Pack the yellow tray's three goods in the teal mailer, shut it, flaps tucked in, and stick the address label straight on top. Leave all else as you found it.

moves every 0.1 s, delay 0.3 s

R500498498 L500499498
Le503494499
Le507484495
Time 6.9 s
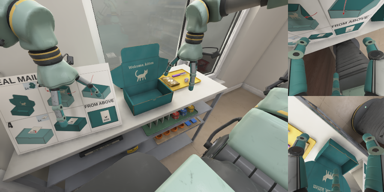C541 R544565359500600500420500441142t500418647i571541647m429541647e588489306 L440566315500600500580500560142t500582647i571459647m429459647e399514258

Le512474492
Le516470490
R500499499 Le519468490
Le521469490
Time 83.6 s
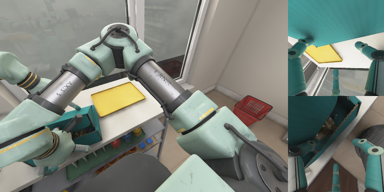C541 R434598289480594529555535424097t500443646i548528647m451528647e484523326 L413589339534590528422543455114t500562646i564472645m446468646e384536252

Rt500494499 Li494509501
Li494508502
Li494508502
Rt500495500 Li495507502
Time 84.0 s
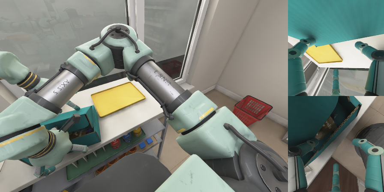C541 R433598288480594528555534424097t500442646i548528647m451528647e484523326 L414589339534590528422543455111t500562646i561473645m446468646e384536252

Li496508501
Rt500496500 L501503500501502502500i498507501
Rt500497500 L502500501501504500500i499505500
R501499500 L504497501500506497500i499504500
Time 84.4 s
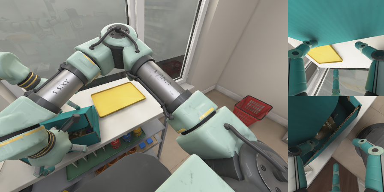C541 R433598288480594528555535424097t500442646i548528647m451528647e484523325 L414589339533590528421543456107t500562646i554474647m446468646e384536252

Rt500498500 L507497499500507494500i500503500
R502500500 L510497497499508492500
R502500500t500499500 L513499496499509491500i503500500
R502501500 L513500495499508493500i504498500
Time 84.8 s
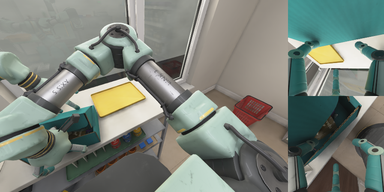C541 R433598288479594528555535424098t500441647i548528647m451528647e484522325 L415589339538589526421545460105t500562646i551476647m446468646e385537253

R501503500t500500499 L510501495500506497500i506496499
R501506500501500500500 L508501495501505502500i506495499
R501510500t500499500 L506502495502504505500i506495499
R501512500502500501500 L505502496503504507500t500500501i506495500
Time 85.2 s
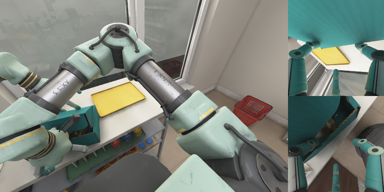C541 R433598288479594529555535424097t500443646i548528647m451528647e484523325 L418589338547586521421552466105t500562646i551475647m446468646e385540254

R501513500 L505503496503504507500i506496500
R501511500502500501500t500498500 L505503496502504507500
R501508500 L505503497501504507500i506498499
L504503497501503506500i506499499
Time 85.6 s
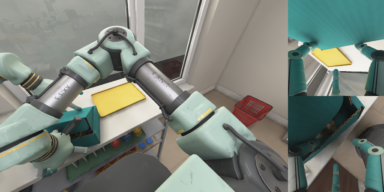C541 R433601288479593530555537425095t500445646i548528647m451528647e483524325 L419589337544587521417548471107t500562647i552470647m446468646e385539254

Li506500499
R501499501t500497500 L503502498501501503500t500501499
Li508502500
hold
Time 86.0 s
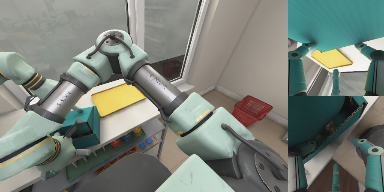C541 R433604288479593531555538425095t500445646i548528647m451528647e481526324 L420590336539590521413543475108t500562647i552467646m446468646e386537254

Li509503500
hold
Li510504500
R501498500t500496500
R502496499496500499500 Li511504499
R502494498493500498500
R502492498490500497500 Lt500499500i511505499
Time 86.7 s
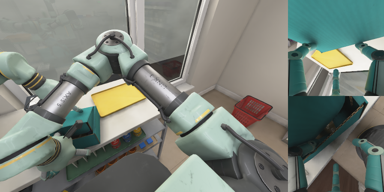C541 R433605288479592531555538426095t500445647i548528647m451528647e481526324 L420590336538590521413543476108t500563646i552467646m446468646e386537254

R501491499491501498500 Li512505500
R501490500 L502503499t500499501
R501490501 Li512505500
R502491501 Li513506499
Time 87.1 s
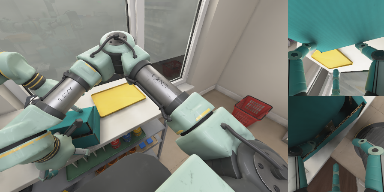C541 R433603287481595525556531424096t500443647i548528647m451528647e483527326 L420590336538590521413543475108t500562646i552467646m446468646e386537254

R501492501500500500500t500499499
Li514507499
hold
hold
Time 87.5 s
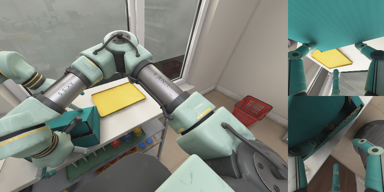C541 R433601287482596522556528422096t500444647i548528647m451528647e485527328 L420589336539590521413543475108t500562647i552467647m446468646e386537254

R501497501497501500500 Lt500500499
R501497501494501499500t500496499 Li514508498
R501497502491501498500 Li515508498
R501497503489501497500
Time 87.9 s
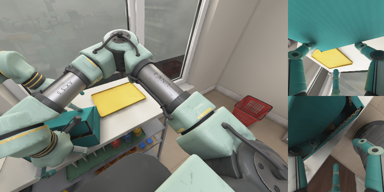C541 R433601287482596522557529423095t500445647i548528647m451528647e485526327 L420589336539590521413543475108t500562647i552468647m446468646e386537254

R501498504490501498500
R500498504492502498500 Li516508498
R500499504495502499500t500499500
Lt500500501
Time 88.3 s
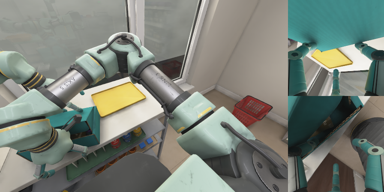C541 R433600286484598514558521421097t500443646i548528647m451528647e486528330 L420589336539590521413543475108t500562646i552468646m446468646e386537255

R501500504 Li516508499
Rt500499500
Rt500500499 Li517508498
hold
R501499504 L502505497
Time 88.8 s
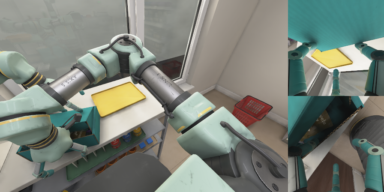C541 R433600286485598511558518421096t500443647i548528647m451528647e487530331 L420589337539590521413543475108t500562647i553469647m446468646e386537255

R501497503498502500500 L502505497502501502500
R501495503499502500500t500499500 L502505496503501503500t500501499
R501493503t500499500 L502505496504501503500
R501491503500502500500 L503506495504501504500t500500499i517508497
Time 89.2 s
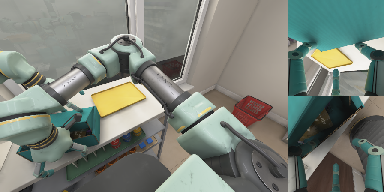C541 R433600286485598511558518421096t500444646i548528647m451528647e487530331 L420589337539590521413543475108t500562647i553469647m446468646e386537255

R501490502 L502506495504501504500i518508498
R501491502501502501500
R501493502501501502500 L502508496503501503500i519509498
R501496502504501503500t500497499 Li520509498
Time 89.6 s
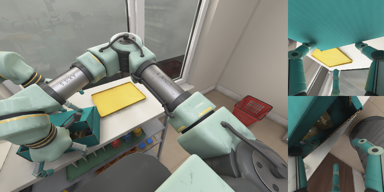C541 R433599286486598512558519421095t500446647i548528647m451528647e487528330 L420588336538589525413543476108t500562646i552468646m446468646e384537252

R501500502507501504500t500496499
R501503501511501504500 Lt500500501i521509498
R501506501512501504500
R500507501511501504500t500496499 L502508497500502503500
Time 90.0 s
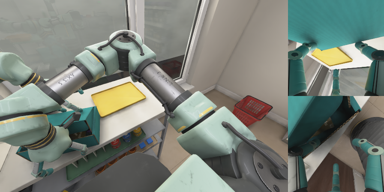C541 R433598287484598515557522421094t500446647i548528647m451528647e487527330 L420588336538589526413544477108t500562646i552468646m446468646e383537251

R500507501508501503500t500495500 Li520509497
R500505501505501503500 L502507498
Rt500494500 L502506498500501503500
R501499502501501501500t500494499
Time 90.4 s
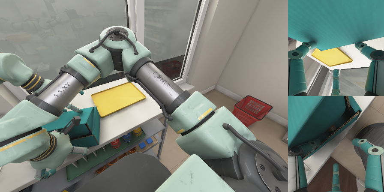C541 R433600287480594528556535425094t500446646i548528647m451528647e483524326 L420589336538589526413544477109t500562647i555469647m446468646e383537252

Li515507497
Li514507497
Li513506497
Lt500499500i505502500m503502501
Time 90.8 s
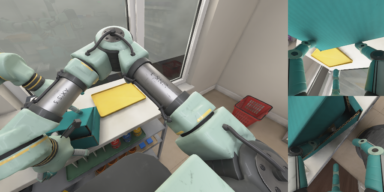C541 R433602287478592531555538426095t500445646i548528647m451528647e482524324 L420589336537589525413543476110t500562647i557470646m446468646e384537252

R501498502503501501500 Lt500495500i494502501m507505501
R501497503507501502500 Lt500491500i488505502m512507501
R501496502509501503500t500494500 L502505498502501502500i488505501
R501495501508500503500t500495500 L502504498503500502500t500496500i491505501m503502500
R501494499505500502500 L502503498504500502500t500499500i498504500m497498500
R502493499503500501500 L502502498504499502500t500502500i502503500m495497500
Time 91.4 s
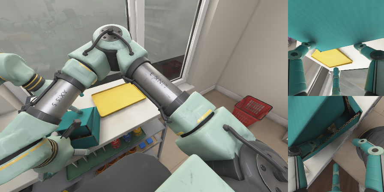C541 R433601288478591536555542427096t500444646i548528647m451528647e481523323 L420590336537590525412542477099t500558647i552468647m454473647e384537252

R502494498t500496500 Lt500503500i504502500m495497500
R502495498 L502503499502499502500i505502501m496497500
Rt500497500 L502503499t500503500m496498500
Li506501501
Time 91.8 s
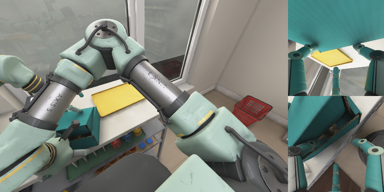C541 R433600287476588541554547430096t500443646i548528647m451528647e479520319 L420590335536589528412542479096t500557647i546469646m452472647e382537250

hold
Rt500497500 Lm499499499
hold
Rt500497500
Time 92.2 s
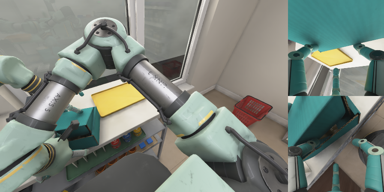C541 R433599287476588541554547430096t500444647i548528647m451528647e479519318 L420590335536589529412542480100t500558647i546469647m448470647e382537250

R502498498 Lt500503499i507501500m499499500
R503498495499500500500t500497500
R504497491497500499500
R504496488496500499500 Lt500502500
R505494485494500499500
R506493482493501498500
